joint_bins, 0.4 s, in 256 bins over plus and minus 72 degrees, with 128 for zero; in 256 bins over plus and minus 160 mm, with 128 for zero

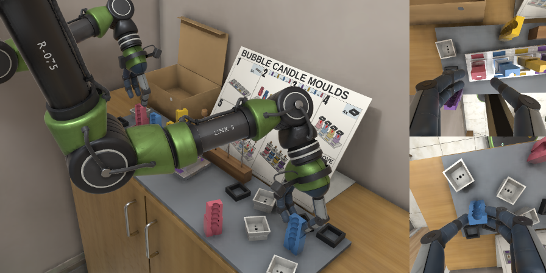R joints 27 7 91 -38 -87 -107, 454 -483 99, 0 0 -100, 20 98 0, 26, tips 0 -22 145, 12 21 146, -12 20 146. L joints -7 14 90 40 -103 89, 543 90 143, 7 0 -100, -28 -96 -2, 45, tips 0 32 146, 12 -30 146, -12 -31 146. Torso joints 837. Base. Camera -136 -716 678, 65 54 -54, 65 -76 3

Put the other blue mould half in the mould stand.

120 122 148 123 108 141 22 128 125 129 128 130 129 128 130 129 125 107 155 102 126 66 92 128 128 128 128 127 128 128 128 128 128 128 128 128
